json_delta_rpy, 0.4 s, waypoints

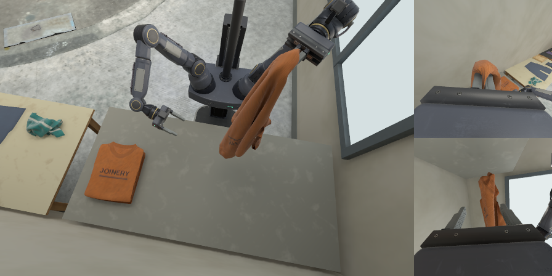R 477 -201 1154, 23 93 -30, -97 24 0, 80. L 489 134 1656, 78 -57 -24, -59 -81 0, 4. Base. Camera 893 -28 2069, -38 -2 -92, -16 99 4

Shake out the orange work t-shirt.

{"right": {"position": {"x": -0.2, "y": 0.0, "z": 0.1}}, "left": {"position": {"x": 0.0, "y": 0.1, "z": 0.3}, "rotation": {"roll": -0.1, "pitch": 0.0, "yaw": 0.1}, "grip": 0.00}, "base": {"forward": 0.1, "left": 0.0, "turn_left": 0.0}}
